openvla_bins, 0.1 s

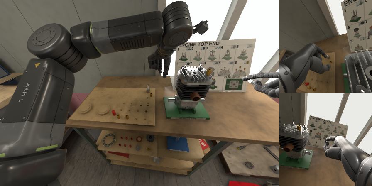R 376 8 308, -25 35 90, 27 -87 42, 0, tips 33 78 94, 29 110 121, 5 40 64, -10 38 59, -22 37 55. L 107 -94 439, 18 72 68, 29 62 -73, 16, tips 15 -25 124, 15 -68 125, 6 -43 74, -10 -40 66, -21 -40 59. Base. Head 25 30. Camera 410, -8 -77 -64

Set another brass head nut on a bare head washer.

128 128 128 128 128 128 0 128 128 128 128 128 128 128 128 128 128 128 128 128 128 128 122 136 140 126 117 115 41 128 128 128 128 128 128 128 128 128 128 128 128 128 128 128 128 128 128 128 128
